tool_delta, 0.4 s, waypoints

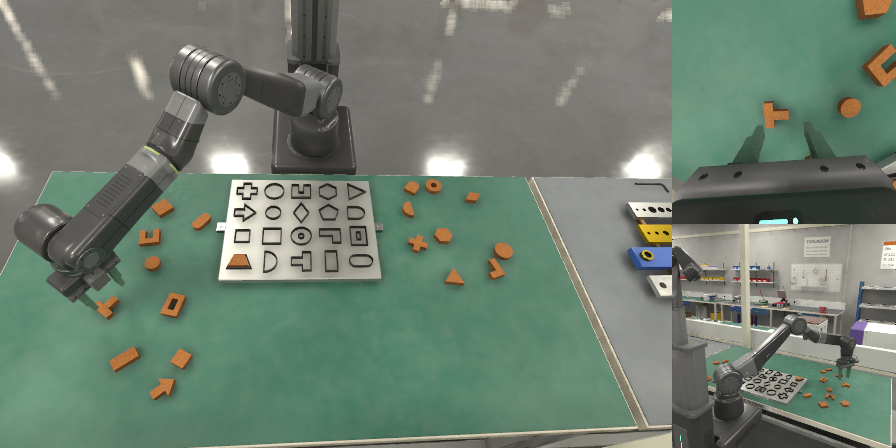R -430 789 376, 1 100 1, 53 -1 85, 56. Base. Camera 853, 6 80 59, 100 -7 0

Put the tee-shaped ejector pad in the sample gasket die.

R509487502501501504500
